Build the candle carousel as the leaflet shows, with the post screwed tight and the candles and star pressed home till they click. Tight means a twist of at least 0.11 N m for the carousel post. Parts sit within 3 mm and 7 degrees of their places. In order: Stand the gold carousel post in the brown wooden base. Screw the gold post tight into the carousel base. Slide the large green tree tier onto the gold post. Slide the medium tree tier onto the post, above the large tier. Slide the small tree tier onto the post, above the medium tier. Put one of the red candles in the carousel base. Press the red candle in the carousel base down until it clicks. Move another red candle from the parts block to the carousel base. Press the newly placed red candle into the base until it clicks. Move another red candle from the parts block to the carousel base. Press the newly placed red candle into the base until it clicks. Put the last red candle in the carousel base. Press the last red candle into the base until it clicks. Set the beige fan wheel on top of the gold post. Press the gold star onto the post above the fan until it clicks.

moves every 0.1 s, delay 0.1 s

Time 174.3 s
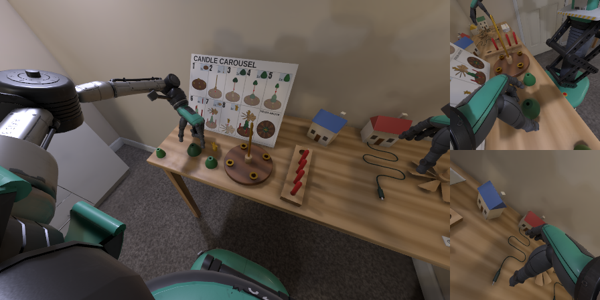C550 R619581312500600500537500593096t515488623i521606624m504607625r487607622l472604602e622531205 L459606349485591461407501538060t515504624i515403625m506456574r490460566l479461559e412534311 E523542

R552507495
R545506495
R534505496
R523503498
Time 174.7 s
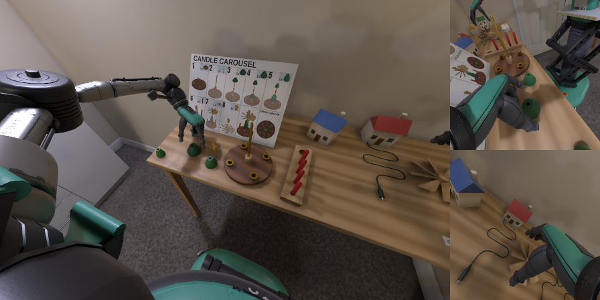C550 R640584310500600500537500593096t515488623i521606624m504607625r487607622l472604602e622532202 L459606349485591462407501538060t515504624i515403625m506456574r490460566l479461559e412534311 E523542

R511501499
hold
hold
hold
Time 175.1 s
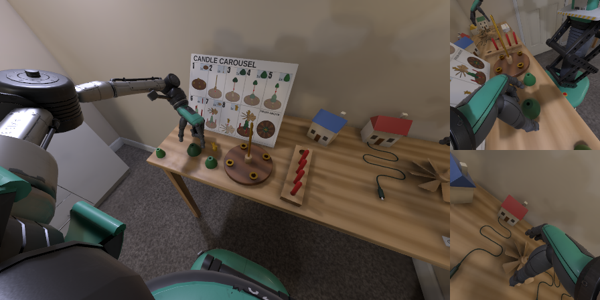C550 R644585310500600500537500593096t515488623i521606624m504607625r487607622l472604602e622533203 L459606349485591461407501538060t515504624i515403625m506456574r490460566l479461559e412534311 E523542

hold
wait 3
L500505499t500496500i500505500
L500511499t500495500
L500514500500499500500i500505500
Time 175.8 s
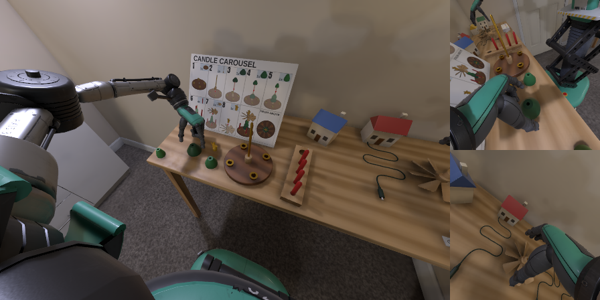C550 R644585310500600500537500593096t515488623i521606624m504607625r487607622l472604602e622533203 L459606349485591461407501538058t515503624i515404625m506456574r490460566l479461559e412534311 E523542

L500512500t500496500i500505500
L500511500t500495500
L500510500t500497500
L500509500t500493500i500507500m500500498r500500499l500500499
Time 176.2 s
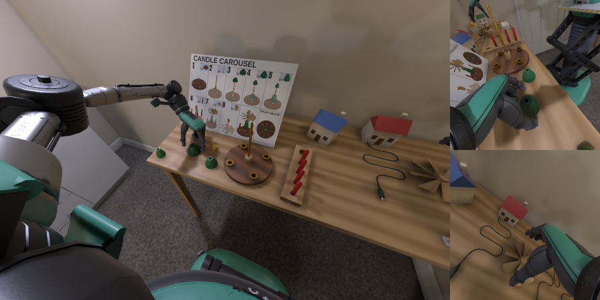C550 R644585310500600500537500593096t515488623i521606624m504607625r487607622l472604602e622533203 L459612349485591461407501537049t515497624i515411625m506456574r490460566l479461559e413537312 E523542

L500508500t500499500i500502500m500501500r500500501l500501500
Lt500494500i500506500m500500499r500500499l500500499
Lt500501500i500497500m500500501r500500501l500500501
L499502499t499502500
